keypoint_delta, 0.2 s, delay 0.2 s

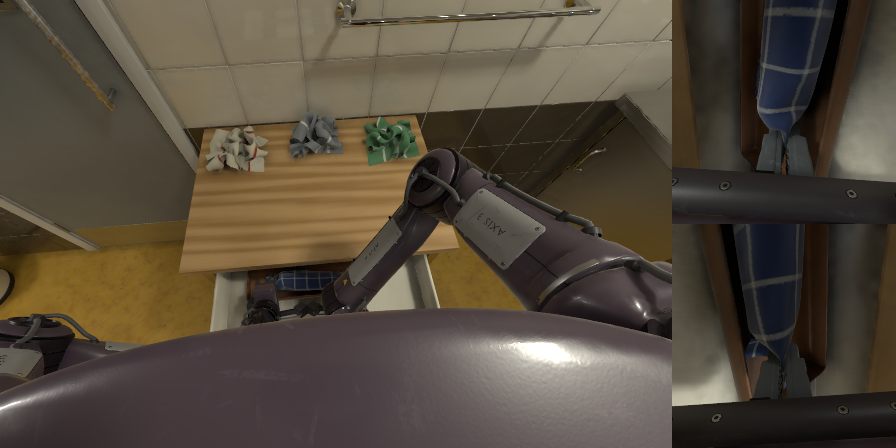R 26 752 234, -7 71 70, -8 -70 71, 4. L -171 752 213, -7 71 70, 8 70 -71, 4. Base. Camera 786, 0 88 47, 100 0 0

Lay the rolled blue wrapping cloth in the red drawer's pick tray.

R499507507500496504501503497 L500508506499496505499502498 B500500500
